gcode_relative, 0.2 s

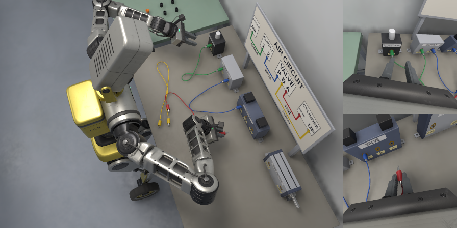R 422 -226 97, 62 -12 -77, -19 -98 0, 14. L 487 255 138, 75 -27 -60, -34 -94 0, 30. Base. Camera 102 -599 1364, 11 39 -91, 94 -35 -4

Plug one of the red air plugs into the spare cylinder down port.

T1 G91 G1 X8.0 Y-45.0 Z0.1 A0.0 B-0.3 C1.7 S0.0
